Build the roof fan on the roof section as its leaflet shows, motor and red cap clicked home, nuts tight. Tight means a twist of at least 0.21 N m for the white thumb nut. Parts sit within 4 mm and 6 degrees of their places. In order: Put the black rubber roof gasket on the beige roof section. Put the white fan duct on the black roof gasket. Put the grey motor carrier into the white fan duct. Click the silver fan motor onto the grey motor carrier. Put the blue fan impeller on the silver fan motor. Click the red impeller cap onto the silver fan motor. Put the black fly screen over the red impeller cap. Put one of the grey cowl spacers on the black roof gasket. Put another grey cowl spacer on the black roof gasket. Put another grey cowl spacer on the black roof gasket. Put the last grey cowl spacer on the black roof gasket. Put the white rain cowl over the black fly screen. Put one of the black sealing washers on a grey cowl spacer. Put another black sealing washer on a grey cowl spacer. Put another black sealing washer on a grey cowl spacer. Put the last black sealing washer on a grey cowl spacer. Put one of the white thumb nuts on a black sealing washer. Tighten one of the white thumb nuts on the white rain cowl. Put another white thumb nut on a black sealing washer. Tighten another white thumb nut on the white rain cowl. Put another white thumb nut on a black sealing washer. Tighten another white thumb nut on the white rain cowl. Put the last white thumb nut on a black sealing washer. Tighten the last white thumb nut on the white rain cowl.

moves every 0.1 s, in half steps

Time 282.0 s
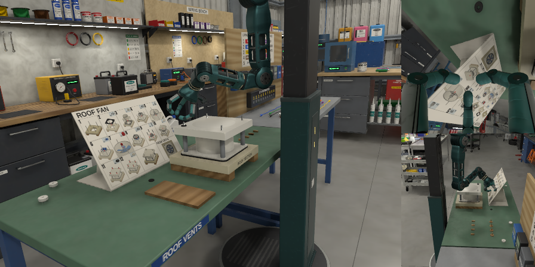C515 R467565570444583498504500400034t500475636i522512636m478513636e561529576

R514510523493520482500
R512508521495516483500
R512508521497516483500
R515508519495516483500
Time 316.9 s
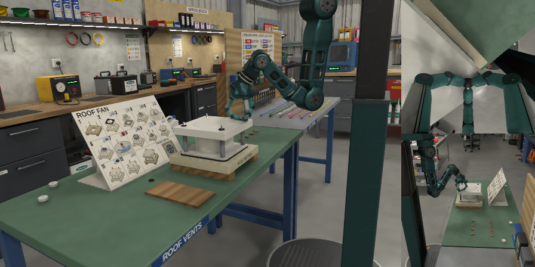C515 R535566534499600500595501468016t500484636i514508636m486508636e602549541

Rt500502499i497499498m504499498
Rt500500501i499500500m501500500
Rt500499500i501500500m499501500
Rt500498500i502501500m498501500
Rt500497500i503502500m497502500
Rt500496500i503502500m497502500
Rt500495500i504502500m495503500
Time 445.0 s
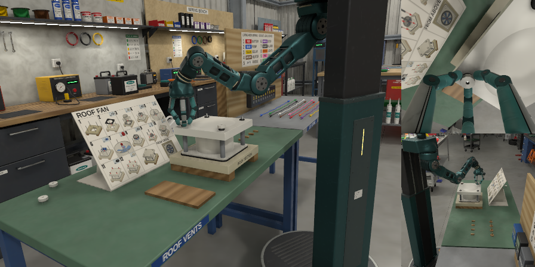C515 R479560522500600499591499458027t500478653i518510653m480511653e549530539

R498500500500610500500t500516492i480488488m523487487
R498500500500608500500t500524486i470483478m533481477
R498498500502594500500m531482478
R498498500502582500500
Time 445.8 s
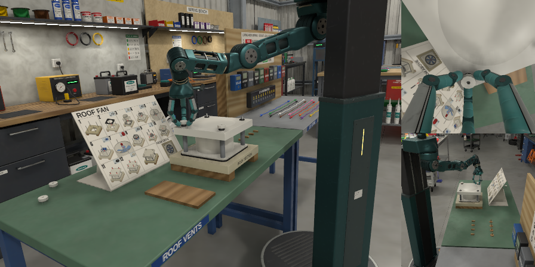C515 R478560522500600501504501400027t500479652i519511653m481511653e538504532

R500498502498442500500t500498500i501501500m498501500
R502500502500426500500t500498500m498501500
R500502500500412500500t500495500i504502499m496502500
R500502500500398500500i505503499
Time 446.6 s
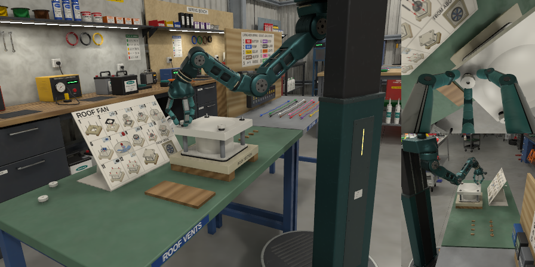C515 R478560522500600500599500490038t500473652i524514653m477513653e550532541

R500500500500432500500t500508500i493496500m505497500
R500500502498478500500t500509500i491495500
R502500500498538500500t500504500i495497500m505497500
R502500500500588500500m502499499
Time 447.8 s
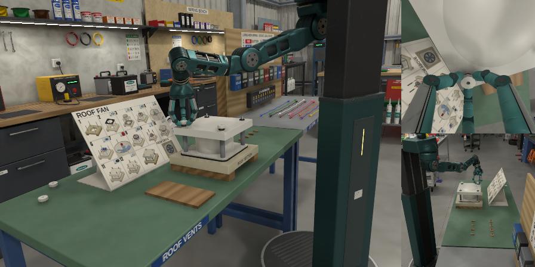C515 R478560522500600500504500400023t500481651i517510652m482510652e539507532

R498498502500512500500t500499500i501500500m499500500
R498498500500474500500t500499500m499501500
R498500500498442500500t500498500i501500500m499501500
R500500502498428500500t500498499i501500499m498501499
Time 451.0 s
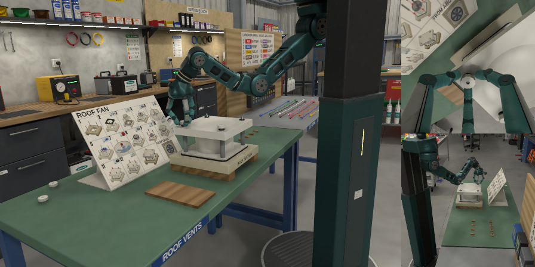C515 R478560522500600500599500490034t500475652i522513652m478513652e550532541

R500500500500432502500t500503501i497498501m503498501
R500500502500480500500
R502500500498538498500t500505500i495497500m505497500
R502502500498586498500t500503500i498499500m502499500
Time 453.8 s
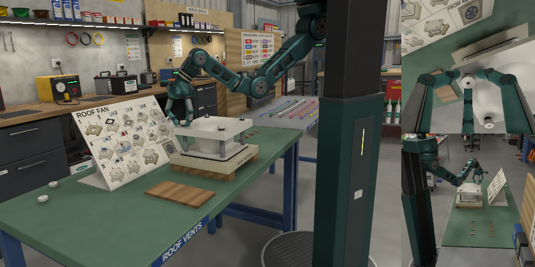C515 R478560522500600500600500509037t500473652i524514652m477513652e550534544

R502500500500502500500t500507500i493496500m507496500
R500500500500542498500t500502500i497498499m503498499
R500500500500586498500t500511496i485492493m515492493
R500500498502606500500t500499500i498499500m499500500
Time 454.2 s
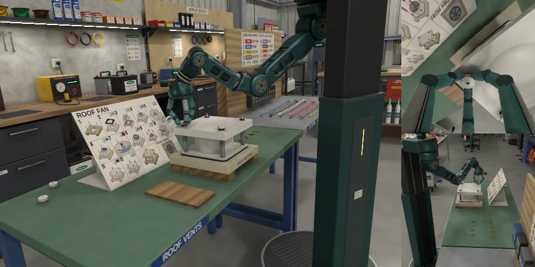C515 R478561522501600499595499468025t500479651i517510650m481511651e550532541

R500500500502610500500i502501501m500500501
R498498500500610500500t500509496i489494495m513492494
R498500500502606500500t500521490i476486485m526485484
R498498502502594500500t500527485i469482477m533481476
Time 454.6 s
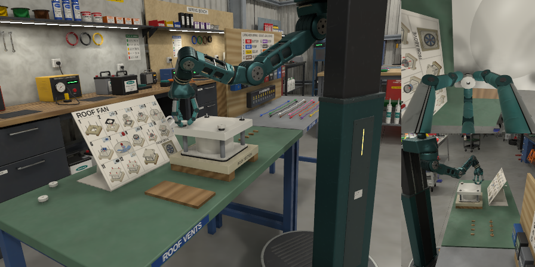C515 R478561522501600500542499409023t500480651i517510651m482510651e544520534

R498498500500582500500t500524487
R498498502500570500500t500517491i478487486m523487486
R500496502500544500500t500505498i493496497m507496497
R500496502500514500500t500499500i501500500m499500500
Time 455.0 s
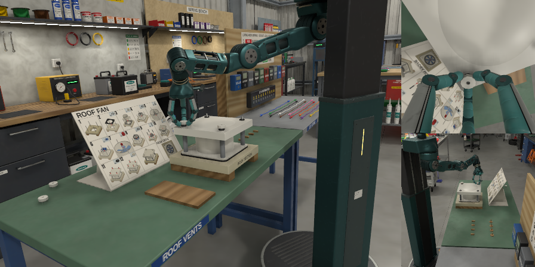C515 R478561522500600500501500400024t500480651i517510651m482510652e538504532

R498498502500474500500t500498500i501501500m499501500
R500498502500442502500t500498500i501501500m498501500
R502500500498428500500t500498500i501501500m498501500
R502502500498412500500t500498500i501500499
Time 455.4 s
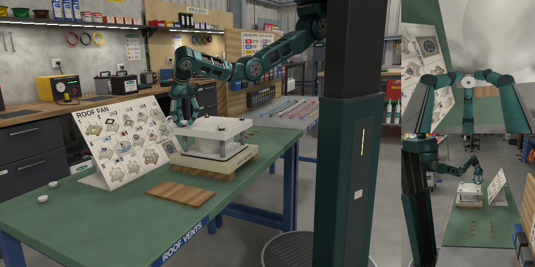C515 R478560522501600499543499410030t500477651i520512652m480512652e543516534

R500502500500398500500t500499500
R500500502500392500500t500499500i501501500m498501500
R500500502500390500500t500498501i502501501
R502500502500390502500t500497501i502501501m498501500
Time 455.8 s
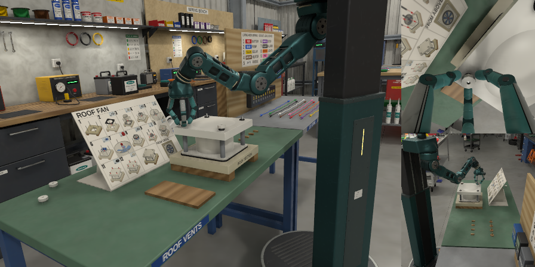C515 R478560522501600500596499471033t500475652i521512651m478513652e549530539

R502500500500398502500t500500501i500500501m501499500
R500500500500434502500t500504501i497498501m503498501
R500500502500480500500
R500500500498538498500t500505500i496498500m504498500
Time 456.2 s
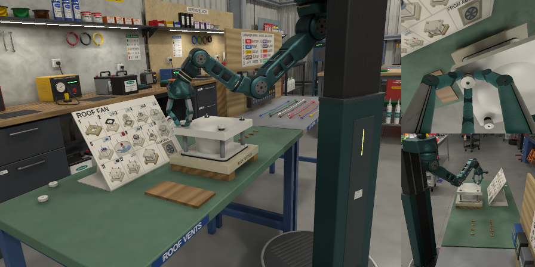C515 R478560522500600500600500509029t500478653i520511653m480512653e550534544

R500500500498586498500t500505500i495497500m501500500
R500500500500606500500t500506497i493496497m508495496
R502500500502610500500t500516491i480489488m521488488
R500500498502610500500t500525485i470483478m532482478
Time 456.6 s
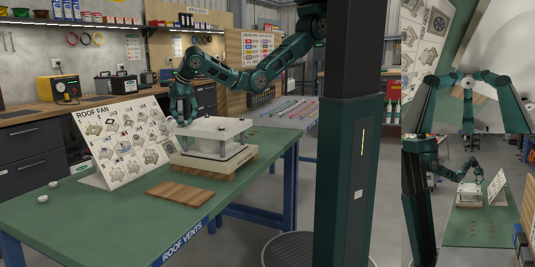C515 R478561522501600499574499433024t500480652i517510652m481511652e548528537

R500500498502608500500
R500498500502596500500t500526485i469482477m532481477
R498498500500582500500t500526485i469482476m532481476
R498498500500570500500t500519490i477487485m524486485
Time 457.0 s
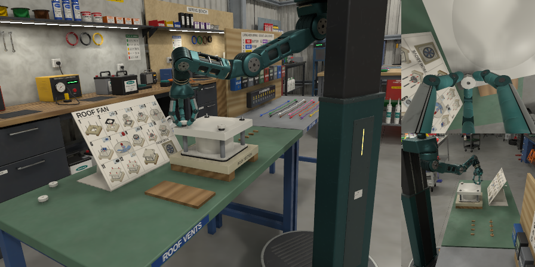C515 R478561522500600500520500402023t500481651i517510651m482510652e541512533

R498498502500544500500t500506498i493496497m507496497
R498498502500514500500t500499500i501500500m499500500
R498498500500476500500t500498500m499501500
R498498500500444500500t500498500i501500500m499501500
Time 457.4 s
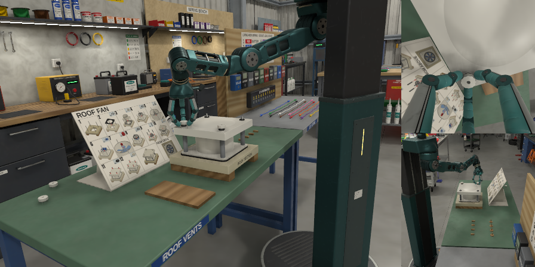C515 R478560522500600500515500401027t500478652i519511652m481511652e539507532

R500500502500430500500t500498500i501500500m498501500
R502502502498416500500t500497499i502501499m497502500
R502502500498400500500i502501499
R502500500500392500500t500498500
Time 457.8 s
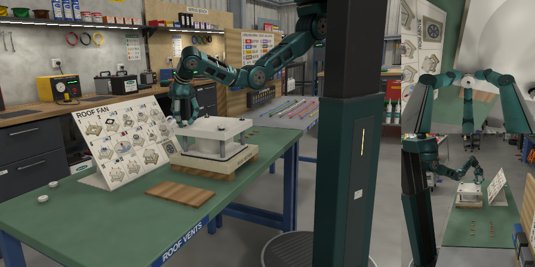C515 R478561522501600499574499433033t500475651i521512652m478513652e546524536

R500500502500390500500i502501500m499501500
R500500502500390500500t500498501i502501501
R500500502500396502500t500500501i500500501m501500501
R500500502500430502500t500504501i495497501m503498501
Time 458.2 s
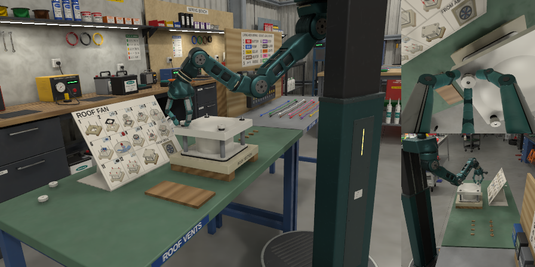C515 R478560522500600500600500504035t500474652i522513652m478513652e550533543

Ri496498500
R502500500498532500500t500505500i495497500m505497500
R502502500498582500500t500503500m502499500
R500500498500606500500t500508497i491495496m510494495
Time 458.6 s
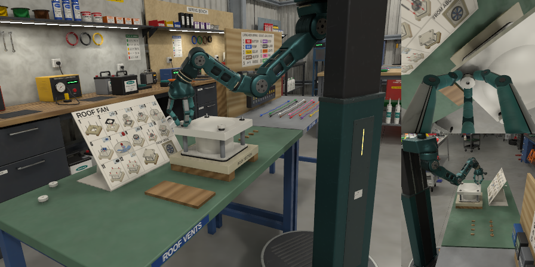C515 R478561522500600499598500480028t500478653i518511653m480512653e550533541

R500500500502610498500t500518491i479488487m523487486
R500500500502610498500t500526485i469482477m532482477
R500498500502608500500t500524486i471483479m530483479
R500496500502596502500t500525486i469482478m531482478
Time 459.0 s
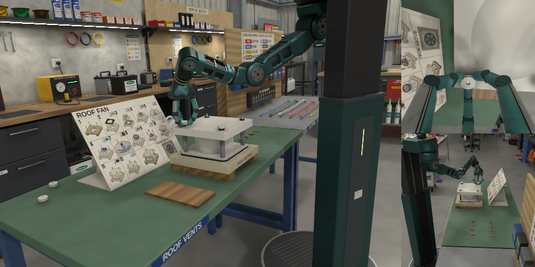C515 R478561522501600500551499414022t500481652i517510651m482510652e545521535

R498496500500584500500t500525485i469482476m532482477
R498496500500574500500t500519489i475486483m525485484
R498496502500548500500t500507497i491495496m509495496
R498496502500516500500t500499500i501500500m499500500
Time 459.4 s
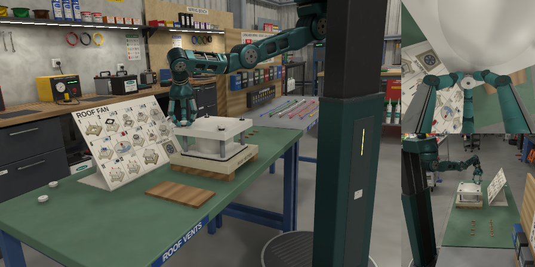C515 R478561522500600500501500400024t500480652i517510652m482510652e538504532

R498496502500478500500t500499500m499501500
R498498502500446502500t500498500i501501500m498501500
R500500500498432500500t500498500m498501500
R502500500498416500500t500496500i502501499m497502500
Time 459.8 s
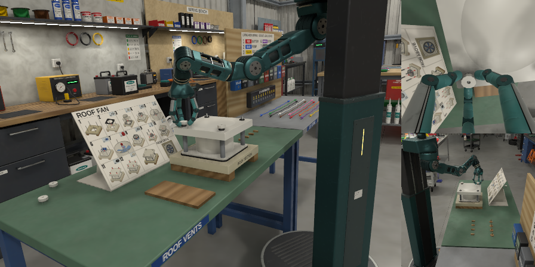C515 R478560522501600499540499408030t500477652i520512652m480512652e542515533

R500500500500400500500
R502502502500392500500
R502502502500392500500t500499500i502501500
R502500502500392502500t500499500m499501500
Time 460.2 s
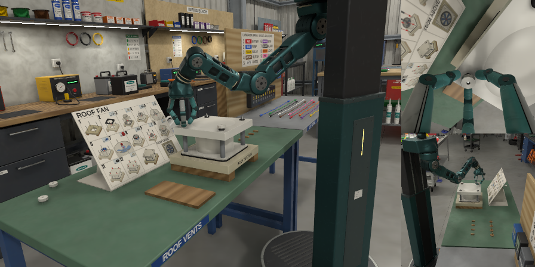C515 R478561522501600500594499466035t500475652i522513652m478513652e549530539

R500500500500394502500t500501501i500500501m501500501
R500500502500424500500t500504501i495497501m503498501
R500500502500468500500i493496500m504498500
R500500500498526500500t500506500i496498500m505497500
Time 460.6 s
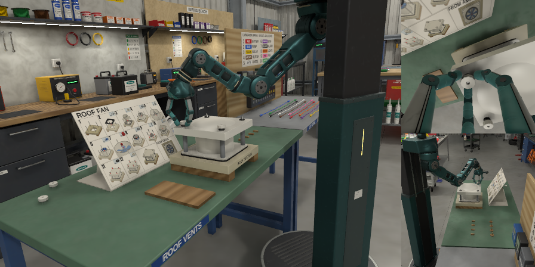C515 R478560522500600500600500507028t500478653i518510652m479512653e550534544

R502502498498580500500t500502499i498499499m503498499
R502500498500604500500t500510496i489494495m513493494
R500500500502610498500t500519490i477487486m524486486
R498500500502612498500t500527485i469482478m531482478
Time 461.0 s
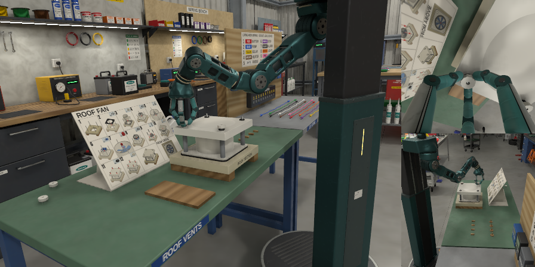C515 R478561522501600499583499444024t500480652i517510652m482511652e548528538

R498498500502610500500t500525485
R500498500502598502500
R498498500500584500500i470482477m530483478
R498498500500574500500t500520489i474485482m526485483
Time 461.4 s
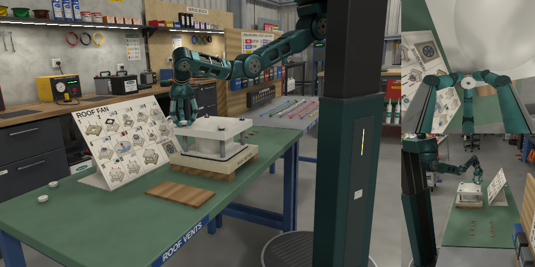C515 R478561522500600499517499401022t500481651i517510652m482510652e541513533

R498496502500550500500t500508497i489494495m510494495
R498496502500522500500t500499500i500500501m500500501
R498498502500484500500t500499500i501500500m499501500
R498498502500450500500t500499500i501501500m499501500
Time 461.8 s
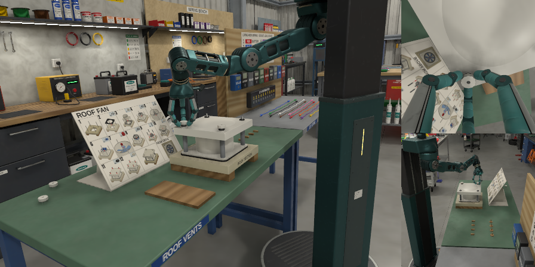C515 R478561522500600500512500401027t500478652i519511653m481511652e539507532

R500500502500432498500t500498499i501500499m498501499
R502500500500418498500t500496500i503502499m496502500
R502502500500402500500t500495500i504502499m496502500
R502502500500394502500
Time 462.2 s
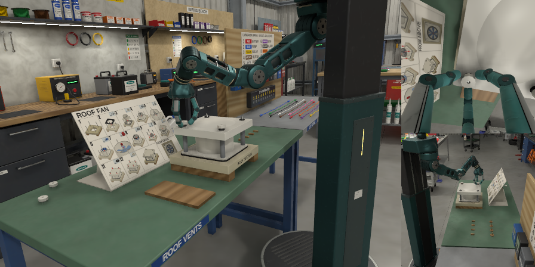C515 R478561522501600500571499430035t500474652i522513652m477513652e546523535

R502500502500392500500
R500500502500390500500
R500500502500392500500
R500500502500424502500i500500501
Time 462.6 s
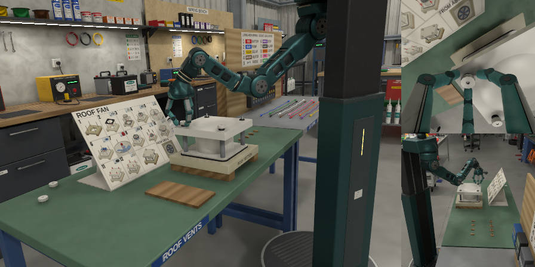C515 R478560522500600501600500501038t500473652i524514652m477514652e550533542

R500500502498468502500
hold
hold
R500500500500498500500t500503501i496498500m503498501
